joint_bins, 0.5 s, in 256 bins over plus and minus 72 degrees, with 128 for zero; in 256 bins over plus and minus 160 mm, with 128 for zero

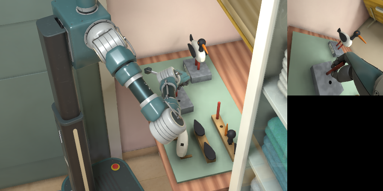R joints 18 63 -60 130 16 -43 44, 379 -100 902, 10 11 -99, 82 55 14, 4, tips 14 38 125, 25 60 126, 6 54 125, -10 43 56, -22 42 51. Torso joints 804. Base. Camera -392 -1345 2290, 31 64 -70, 88 -47 -3

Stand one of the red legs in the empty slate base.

128 128 128 129 129 127 128 58 128 120 128 127 133 128 128 136 128 128 126 132 128 127 132 128 128 128 128
